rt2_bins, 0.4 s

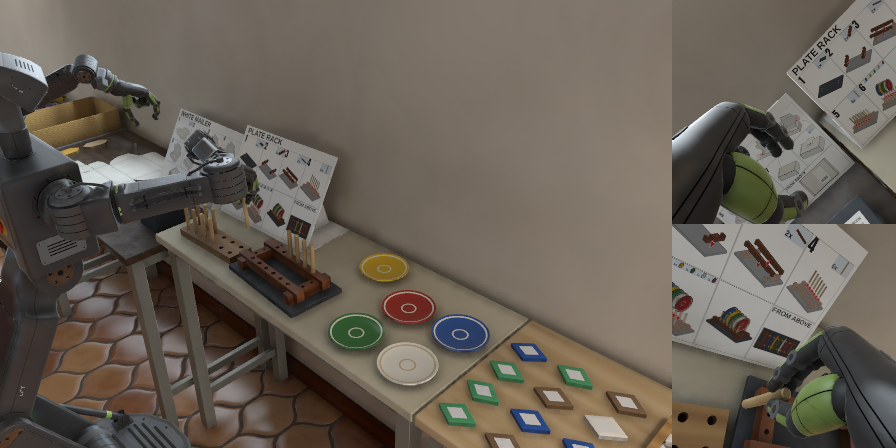R 535 -114 187, 0 0 -100, 96 -29 0, 4, tips 15 35 124, 24 53 125, 6 55 126, -10 41 60, -21 40 54. L 480 290 347, 17 -5 -98, -95 25 -18, 44, tips 15 -17 124, 24 -76 126, 6 -76 125, -10 -40 66, -22 -39 59. Base. Camera -357 -1463 998, 59 64 -49, 72 -69 -3

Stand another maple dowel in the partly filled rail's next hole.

0 141 61 128 129 128 157 255 128 128 128 128 128 128 128 128 128 128 128 128 128 128 128 128 128 128 128 128 128 138 128 128 128 128 128 128 128 128 128 128 128 128 128 128 128 128 128 128
